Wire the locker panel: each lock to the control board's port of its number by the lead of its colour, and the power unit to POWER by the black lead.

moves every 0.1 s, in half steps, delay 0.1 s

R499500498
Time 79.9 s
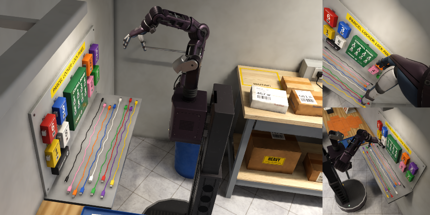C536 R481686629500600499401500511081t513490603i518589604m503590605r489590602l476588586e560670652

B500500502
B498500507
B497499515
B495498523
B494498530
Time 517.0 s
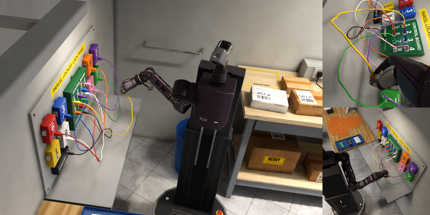C536 R464778661452580536431491428004t513527604i513550606m506537553r492536547l482535543e553778648

R493500387500476496500e500488512
R494502384500478496500e500478523
R494504384500478496500e488476526
R494504384500476496500e470488516
R494502384500476496500e456486516
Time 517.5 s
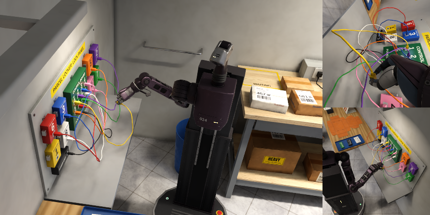C536 R462779632449582526448495415004t513527604i513550606m506537553r492536547l482535543e551773652

R494502384501476494500e444490512
R493502382501476494500e432488512
R494502384500476496500e422488506
R494502384500478496500e414492497
R495502386501478494500e402482495
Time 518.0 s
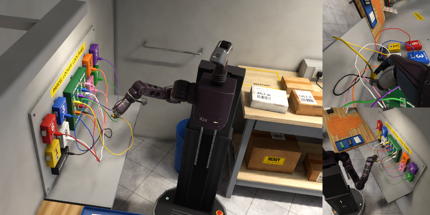C536 R460780603449584516466498406004t513527604i513550606m506537553r492536547l482535543e533771654

R494502384501476494500e398484484
R494504384501476494500e393478475
R494502384500476493500e390474467
R495502383500476493500e393476453
R494502384500478496500e396468447
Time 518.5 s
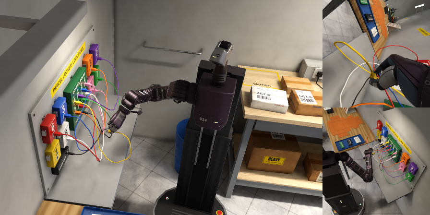C536 R458781573451587507486501401004t513527604i513550606m506537553r492536547l482535543e504765646

R494502384500478496500e397456441
R494502384501476494500e402452434
R494502393501478494500e418458433
R496500429500486496500
hold
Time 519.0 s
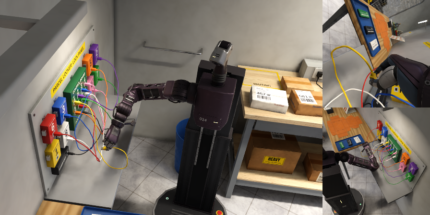C536 R456782544454589500505503400004t513527604i513550606m506537553r492536547l482535543e482754631

Rt502511497i502489497
Rt502507498i501493498
R502498499498500501500t502506498i501494498m500500501r499500501l500499501
Rt501506498
Rm500500502r500499501
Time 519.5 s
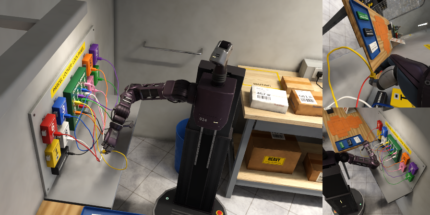C536 R456782543455589499506502400004t514527604i513550606m506537554r491536548l482535544e482755631

R499500487500498500500r500499501l501500501
R493500450500492500500
R482502422501488502500
R465500421501494509500t500507498i501493498
R450496439499504517500t500509498i501491497
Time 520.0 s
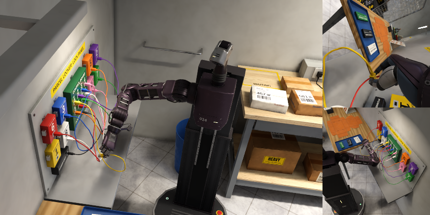C536 R453782533454589497512502401004t514527604i513550606m506537555r491535549l482534545e474747621

R437492459497512525500t500510497i501490497m500500499r500501499l500500499
R428490474497518530500t501511497i502489496m500500498
R421490483497522530500t501512496i502487496r500501498
R421490486496520528500i503485495l500501499
R425492490497516525500
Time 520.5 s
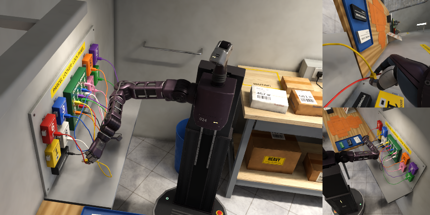C536 R434780524435576503497502400004t513528604i513550606m506537554r491536548l482535544e469740611

R433496495497512518500
R442498498499508510500m500501499
R452498502
R464498503499500503500t500510497i500489496
R476498503499500503500t500506499i499493498
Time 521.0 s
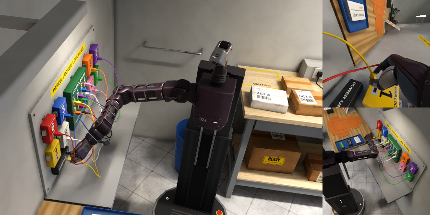C536 R418779523428569508490500401004t513527604i515550606m506538553r491536547l481535543e469743607

R489498502m500499502r500499501l501499501
R497498499
R500498500m500499502r500499502
Rt501506498l500500501
hold
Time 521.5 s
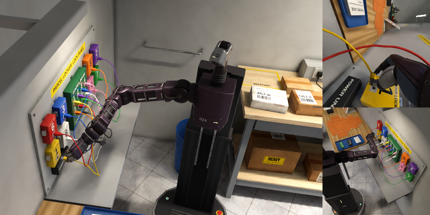C536 R415779524427568508490500401004t512526605i513550606m506537555r492535549l482534544e469743607

hold
hold
hold
hold
R506500501
hold
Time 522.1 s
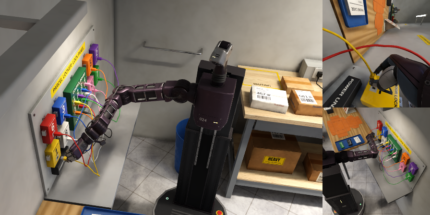C536 R416779524427568508490500401004t512526604i513550606m506537555r492535549l482535545e469743607

R503498501
hold
hold
R496498500496502493500
R489498502491504489500t501509498i501491497
R483496503489504486500i502490497r500501499
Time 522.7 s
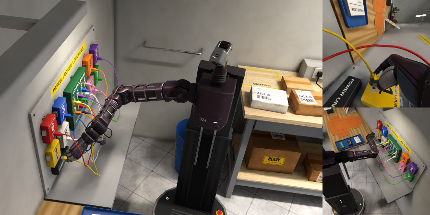C536 R415779524429570507489498401004t512526604i513550606m506537555r492535549l482535545e469742607

R480498503490502487500m500500499l500500499
R482496502493502493500
R487498501m500501499r500500499
R490498504
R492500503
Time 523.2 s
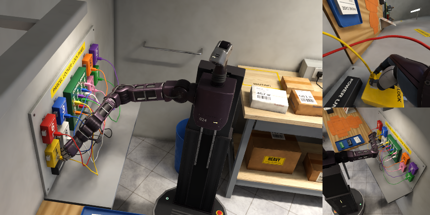C536 R410779524435576504487493401004t512526605i514549606m506538554r492536548l482535544e469742606

Rt501510497i501490496
Rt501512496i501488495m500500499
Rt501514496i502487495r500501499l500501499
Rt501516495i502485494
Rt501517494i503483493
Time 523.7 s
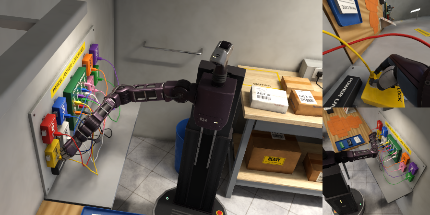C536 R410779525435576504487493401004t513527604i514549606m506538553r492536547l481535543e469742606

R498498501t502527488i505474486m500500501
Rt505537479i508465476r500499500
R496498500t505537478i506464475
R489500502m500500499
R484500505
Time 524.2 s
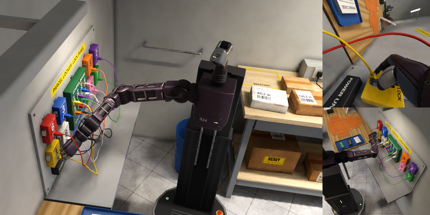C536 R409779525435576504487493401002t513528604i514549605m506538554r492536547l481535543e469742606

R481502507t505536479r500501500
R476500510
R470502512t503534481
R468502513t503535480
R473506510
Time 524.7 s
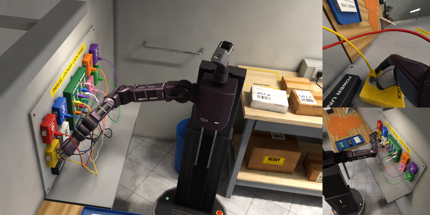C536 R406779525435576503487493401001t516531603i514551606m506538553r492537547l481536543e468742605

R479504511
hold
hold
hold
R490504506t502529484i506465480
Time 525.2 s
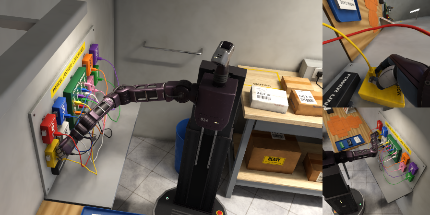C536 R405778526435576503488493401001t516531603i514552606m506538553r492537547l481536543e468741605

R498500504t500513495i501484494
R513490502t500499500i500501500
R529476501t500497500i500503500
R547458499t501495500i501503500
R563446499t499493500i500503499m500499504r500498502l501498502
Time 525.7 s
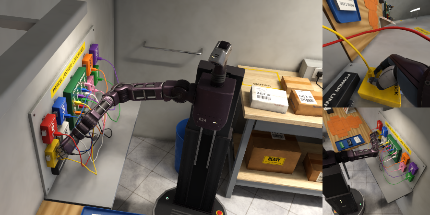C536 R409775526435576504486493401006t516528603i514555606m506538553r492537547l481536543e468737608

R569444497t498494501i500502499m500500505r500499503l500499502
R567446498i499500499m500500505r500498505l500499503
R570452503t498498501m499500505r500500504
R577456506m499499504r500500502l501498503
R589460506m500500502r500500502l501499503
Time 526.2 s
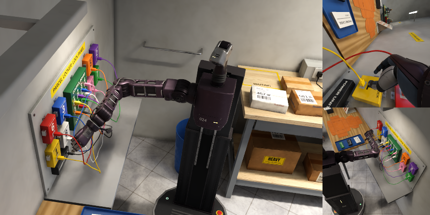C536 R427761526434575504486493401012t513522604i513557605m505537560r492535552l482533546e469737613

R598466505m500500502l501499502
R601470503r500500502l500500502e499494498
R603474502e493470497
R594478503r500500501e491458494
R579480502t500493500i500507500r500499501l500500501e491458489
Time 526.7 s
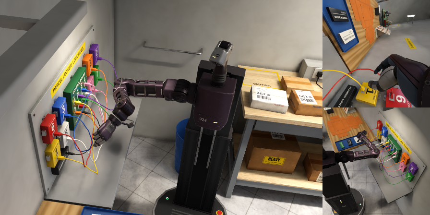C536 R452754528434575504486493401012t513522604i513557605m505537562r492535555l482533549e468734613

R558484502t500486500i500514500e491452494
R539490499e492456495
R524496497501498497500i500507500e496476498
hold
hold
